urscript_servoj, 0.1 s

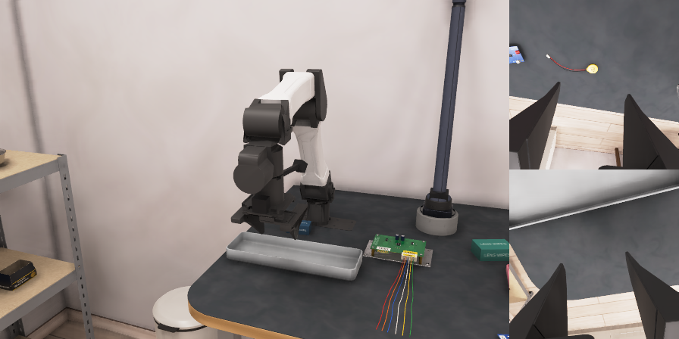R joints 2 27 73 84 90 2, 392 -289 117, -6 0 -100, 1 100 0, 70. L joints 1 18 82 73 91 2, 399 294 124, 11 2 -99, -2 100 2, 75. Camera 1215 23 530, -87 -38 -30, -39 92 -3
servoj([0.0291, 0.4677, 1.2738, 1.4616, 1.5726, 0.0398]) # right
rq_move(17) # right
servoj([0.0253, 0.3207, 1.4247, 1.2823, 1.5935, 0.0395]) # left
rq_move(0) # left

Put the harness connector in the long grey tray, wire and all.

servoj([0.1045, 0.4021, 1.3834, 1.4181, 1.5725, 0.1123]) # right
rq_move(27) # right
